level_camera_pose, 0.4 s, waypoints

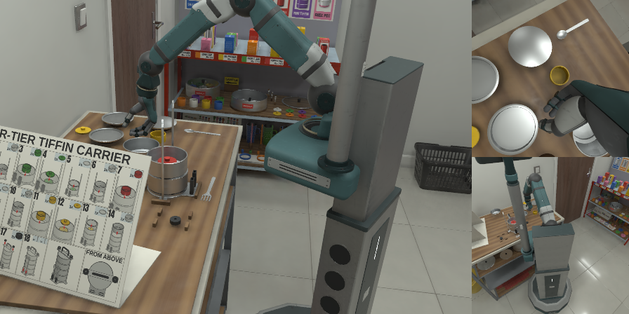R -301 648 1472, -73 68 -2, 68 73 12, 16, tips 15 31 125, 21 62 125, 4 62 125. Base. Camera 1620, 3 45 90, 100 -6 0
R425662618427568498568573512016t500500500i500500500m500500500 B500500500

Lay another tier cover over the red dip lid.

R423666623430571507571570499016i500499500
